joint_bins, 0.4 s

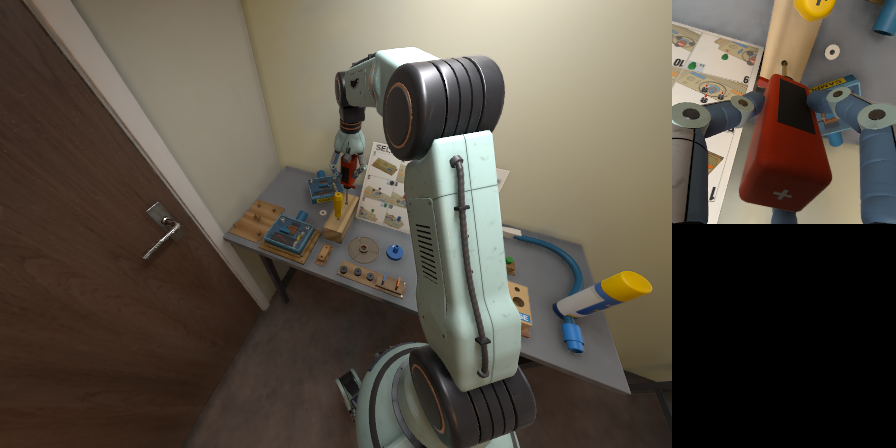R joints 13 30 75 1 68 -40, 556 -128 222, 1 -1 -100, 89 45 0, 42, tips 0 -25 146, 25 16 146, -27 16 146. Torso joints 285. Base. Camera 40 176 690, 56 -28 -78, -45 -89 0

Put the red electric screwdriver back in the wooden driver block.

128 134 139 128 111 128 48 128 128 128 128 128 128 128 128 128 128 128 128 128
